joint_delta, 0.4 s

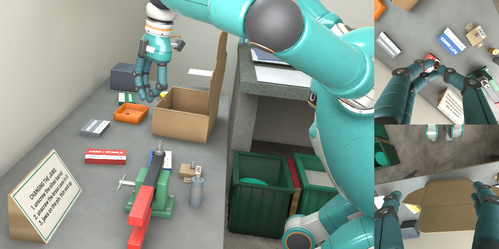R joints 152 63 -74 113 129 -99 -2, 364 -76 279, 0 0 -100, 0 100 0, 126, tips 0 -75 146, 12 74 147, -12 74 147. L joints 144 84 -100 99 110 -84 7, 547 275 170, 10 -5 -99, -81 57 -11, 0, tips 0 9 144, 12 -11 147, -12 -2 144. Torso joints 320. Base. Camera 261 1222 480, 18 -92 -35, -97 -23 10

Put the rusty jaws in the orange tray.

R499500500501500501500500 L483322525385498534379500t500494497i500509496m500501500
